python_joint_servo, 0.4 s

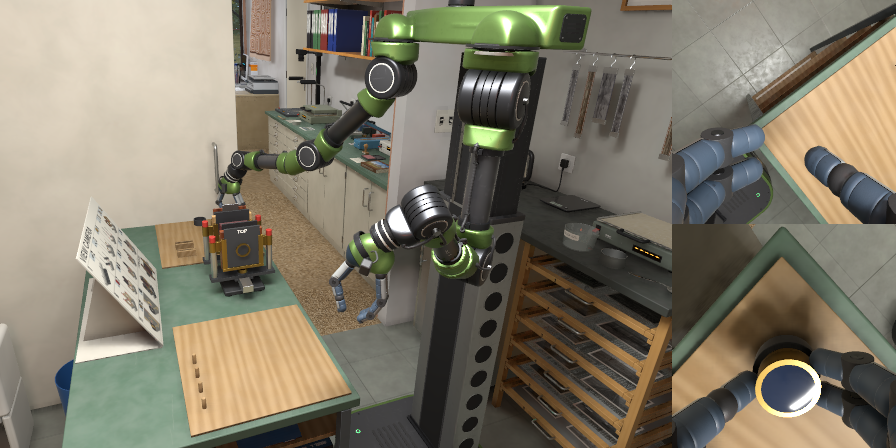R joints 57 38 44 15 -46 157, 462 -764 912, -1 1 -100, -77 64 1, 30, tips 0 -23 144, 12 24 146, -12 24 146. L joints 32 -5 138 46 -99 126, 432 327 1114, 26 1 -97, 74 -64 19, 25, tips 0 22 145, 12 -21 147, -12 -21 147. Torso joints 747. Base. Camera 780 1023 1605, -37 -85 -38, -92 38 4
right.servo_j([0.989, 0.670, 0.773, 0.258, -0.796, 2.733])
right.gripper.move(0.030)
right.move_thumb(0.000, -0.023, 0.144)
right.move_index(0.012, 0.024, 0.146)
right.move_middle(-0.012, 0.024, 0.146)
left.servo_j([0.563, -0.085, 2.400, 0.795, -1.729, 2.193])
left.gripper.move(0.025)
left.move_thumb(0.000, 0.022, 0.145)
left.move_index(0.012, -0.021, 0.147)
left.move_middle(-0.012, -0.021, 0.147)
torso.move(0.747)
base.move(0.000, 0.000, 0.000)

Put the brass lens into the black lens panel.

right.servo_j([0.989, 0.657, 0.828, 0.249, -0.835, 2.747])
right.gripper.move(0.015)
right.move_thumb(0.000, -0.012, 0.141)
right.move_index(0.012, 0.013, 0.143)
right.move_middle(-0.012, 0.014, 0.144)
left.servo_j([0.564, -0.085, 2.400, 0.796, -1.730, 2.192])
left.move_thumb(0.000, 0.021, 0.145)
left.move_index(0.012, -0.020, 0.147)
left.move_middle(-0.012, -0.020, 0.147)
